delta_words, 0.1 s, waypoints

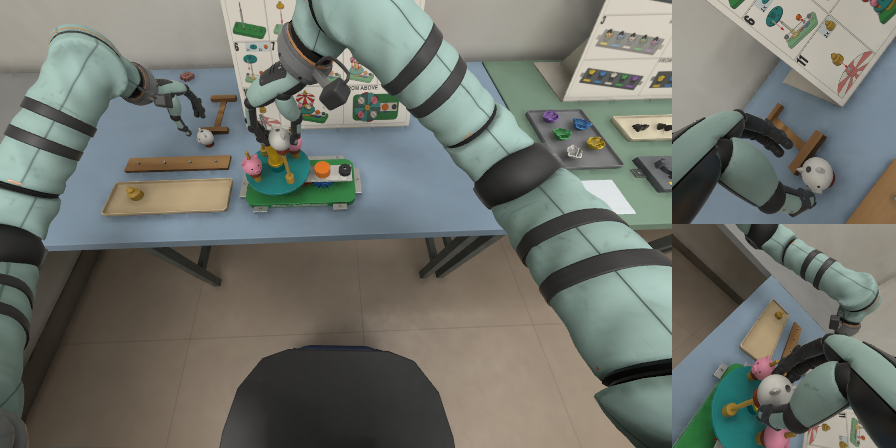R -90 269 296, 0 100 2, -99 -1 12, 28, tips 13 18 104, 21 58 105, 5 59 105. L -324 370 456, 0 100 0, -15 0 -99, 46, tips 13 -10 105, 20 -68 106, 6 -69 105. Base. Head 1 46. Camera 440, 0 88 47, 100 0 0

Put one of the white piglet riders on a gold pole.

R left 1 down 3 tipaway 0 close 14t500509499i499496499m500496499 L right 0 tipaway 0 close 1t500500500i500500500m500500501 B500501500 E501497
